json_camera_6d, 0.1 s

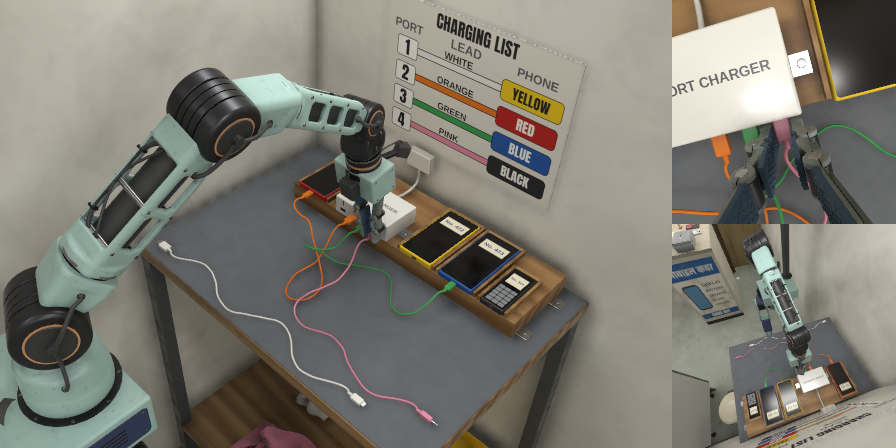R 69 11 1416, 11 67 74, 71 47 -53, 15. Base. Camera 1843, 2 -76 -65
{"arm": {"position": [0.069, 0.011, 1.416], "rotation": [0.699, -0.578, 0.421, 0.707, 0.469, -0.530], "gripper": 0.015}, "base": [0.000, 0.000, 0.000]}

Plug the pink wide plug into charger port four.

{"arm": {"position": [0.067, 0.012, 1.414], "rotation": [0.699, -0.574, 0.426, 0.707, 0.464, -0.534], "gripper": 0.030}, "base": [0.000, 0.000, 0.000]}
